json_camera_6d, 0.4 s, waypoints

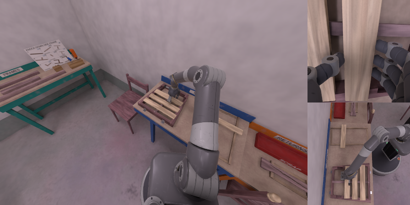R 192 -38 1053, 6 55 83, 61 -68 40, 50, tips 0 -37 175, 30 36 178, 0 36 178, -30 36 178. Base. Camera 853, 0 -63 -77
{"arm": {"position": [0.192, -0.038, 1.053], "rotation": [-0.791, -0.482, 0.377, 0.608, -0.683, 0.405], "gripper": 0.050, "thumb": [0.000, -0.037, 0.175], "index": [0.030, 0.036, 0.178], "middle": [0.000, 0.036, 0.178], "ring": [-0.030, 0.036, 0.178]}, "base": [0.000, 0.000, 0.000]}

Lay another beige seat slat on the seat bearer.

{"arm": {"position": [0.192, -0.033, 1.062], "rotation": [-0.791, -0.481, 0.379, 0.612, -0.639, 0.466], "gripper": 0.035, "thumb": [0.000, -0.012, 0.168], "index": [0.030, 0.022, 0.175], "middle": [0.000, 0.022, 0.175], "ring": [-0.030, 0.022, 0.175]}, "base": [0.000, 0.000, 0.000]}
